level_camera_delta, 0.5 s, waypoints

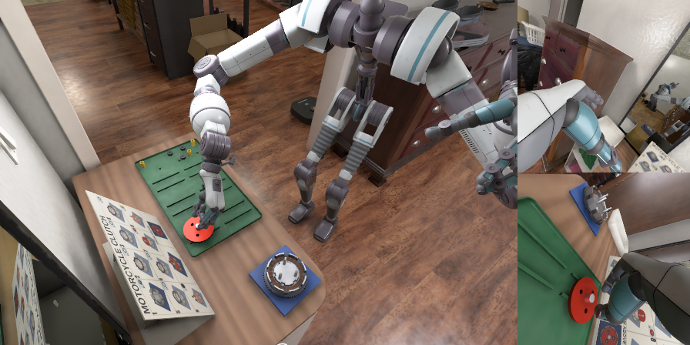R -158 825 545, -53 80 -27, 46 0 -89, 17, tips 21 31 153, 23 82 155, 9 55 93. L 380 342 382, -82 54 -19, -17 9 98, 119, tips 21 13 152, 30 -130 154, 6 -130 154. Base. Camera 899, 4 73 68, 100 -5 0

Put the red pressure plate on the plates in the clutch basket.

R500532500500500500499t500502500i500502500m500500500 L500500500
